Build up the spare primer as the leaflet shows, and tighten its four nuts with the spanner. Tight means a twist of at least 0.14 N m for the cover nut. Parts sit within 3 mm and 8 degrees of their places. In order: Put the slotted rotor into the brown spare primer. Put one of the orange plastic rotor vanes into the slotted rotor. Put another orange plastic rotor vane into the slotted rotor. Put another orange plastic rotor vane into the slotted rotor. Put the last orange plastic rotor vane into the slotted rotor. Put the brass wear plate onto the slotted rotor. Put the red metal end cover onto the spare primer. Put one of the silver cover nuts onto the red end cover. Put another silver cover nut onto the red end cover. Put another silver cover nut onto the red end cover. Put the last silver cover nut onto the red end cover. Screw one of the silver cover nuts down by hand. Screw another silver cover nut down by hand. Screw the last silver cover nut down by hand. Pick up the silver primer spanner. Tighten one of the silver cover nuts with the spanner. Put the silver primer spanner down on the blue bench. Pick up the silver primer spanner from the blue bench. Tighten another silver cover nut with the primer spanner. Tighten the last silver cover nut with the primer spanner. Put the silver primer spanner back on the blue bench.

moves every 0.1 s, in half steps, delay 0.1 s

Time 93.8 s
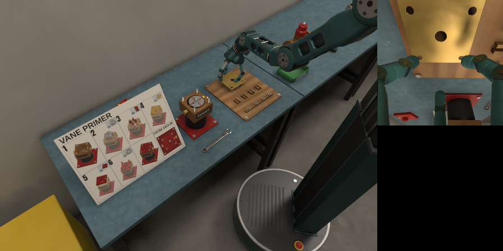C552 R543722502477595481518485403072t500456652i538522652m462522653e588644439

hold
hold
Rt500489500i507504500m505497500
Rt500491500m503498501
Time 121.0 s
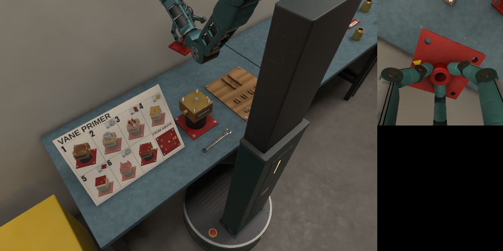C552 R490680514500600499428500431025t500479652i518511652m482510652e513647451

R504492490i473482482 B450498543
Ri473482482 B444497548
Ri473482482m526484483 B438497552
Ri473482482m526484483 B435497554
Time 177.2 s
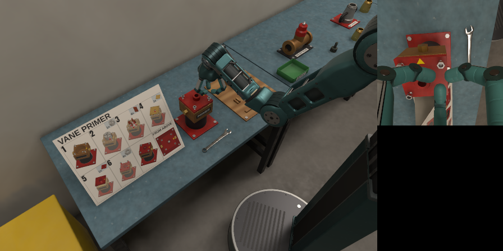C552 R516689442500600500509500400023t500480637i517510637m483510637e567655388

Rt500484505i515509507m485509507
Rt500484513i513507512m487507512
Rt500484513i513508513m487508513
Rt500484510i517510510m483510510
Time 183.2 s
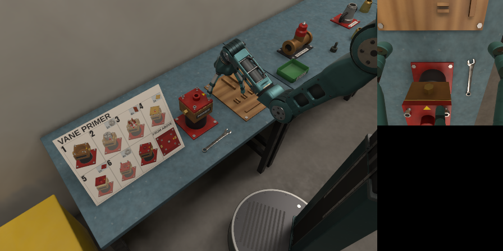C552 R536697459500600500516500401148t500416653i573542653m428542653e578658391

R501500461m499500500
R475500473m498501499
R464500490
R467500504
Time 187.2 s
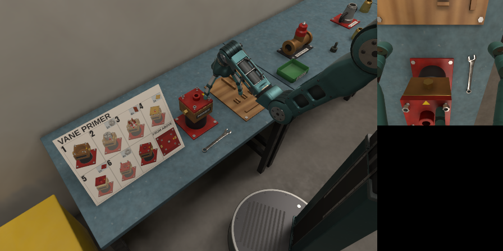C552 R531697458500600500516500401148t500416653i573542653m423544651e576657392

R538500488
R527498462m502499501
R500500460m500500499
R475500473
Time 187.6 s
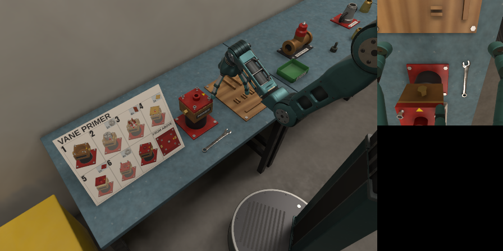C552 R538697455500600500516500401148t500416653i573542653m428541654e580660387

R466500489m499501499
R469500503
R476500515
R484498525m499500500
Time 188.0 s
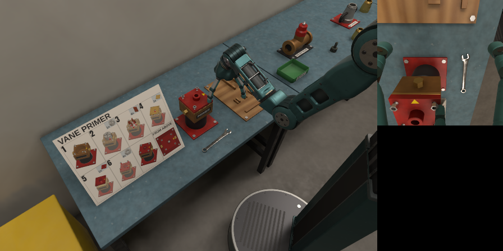C552 R532697452500600500517500401148t500416653i573542653m426542652e576658389

R498500529
R510500528
R523500523m504498502
R537500514m505497502
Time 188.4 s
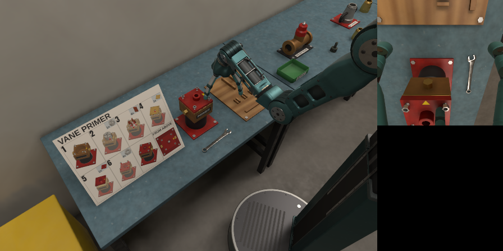C552 R531697458500600500516500401148t500416653i573542653m423544651e575657392

R539500486m505497502
R527500462m501499501
R501500461m499500500
R475500473
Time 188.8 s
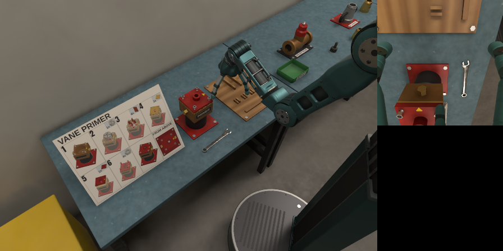C552 R538697455500600500516500401148t500416653i573542653m428542653e580660387

R464500490
R467502504
R478500515
R485498523
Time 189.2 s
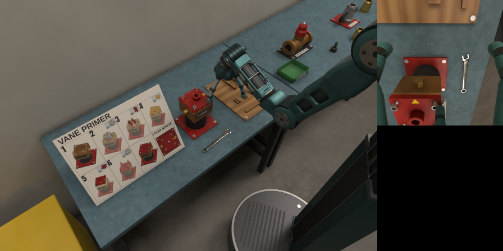C552 R532697453500600500516500401148t500416653i573542653m426543652e576658389

R497500527
R508500529m503498501
R524500525m504498501
R537500514m505497502
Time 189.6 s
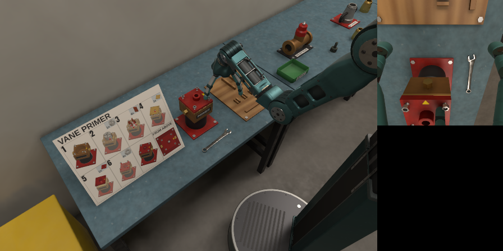C552 R531697458500600500516500401148t500416653i573542653m424544651e575657392

R539500486
R529500464m500500501
R501500461m499501500
R473500474
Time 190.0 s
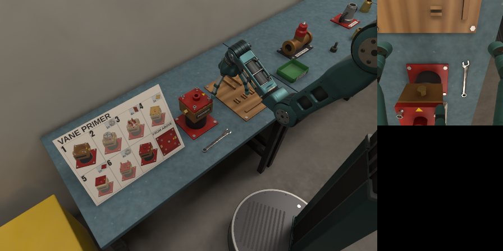C552 R538697455500600500516500401148t500416653i573542653m428542653e580660387

R464500490
R469502503
R476500515
R485498523
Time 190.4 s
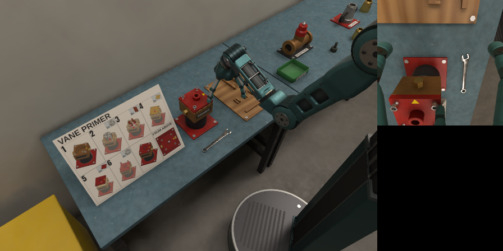C552 R532697453500600500517500401148t500416653i573542653m426543652e576658389

R497500527
R508502529m503498501
R524500525m504498501
R537498514m505497502
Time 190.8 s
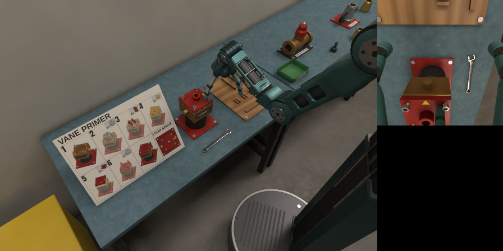C552 R531697458500600500516500401148t500416653i573542653m424544651e575657392

R538500486m504498501
R527500462m501500500
R501500461m499501500
R475500473
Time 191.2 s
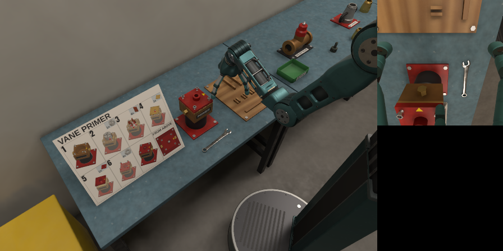C552 R538697454500600500516500401148t500416653i573542653m428541653e580660388

R466500489
R469502503
R476500515
R485498523
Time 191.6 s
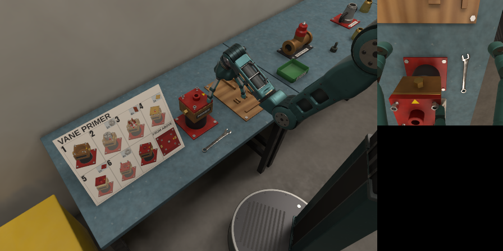C552 R532697453500600500516500401148t500416653i573542653m425543652e576658389

R497500527m502499501
R510500526m503498501
R526500525
R537500514m505497502
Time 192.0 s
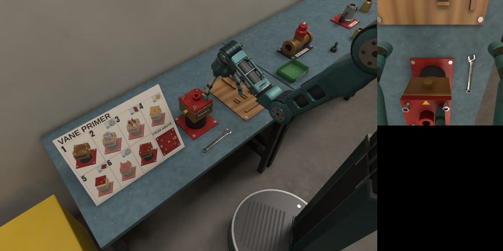C552 R531697458500600500516500401148t500416653i573542653m424544651e576657392

R540500487
R527498462m501500500
R500500460
R475500473
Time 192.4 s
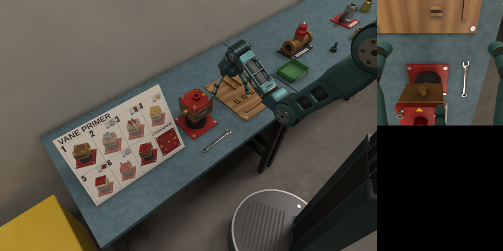C552 R538697454500600500516500401148t500416653i573542653m428541653e580660387

R467502491m499501500
R467502504
R476500515
R485498523
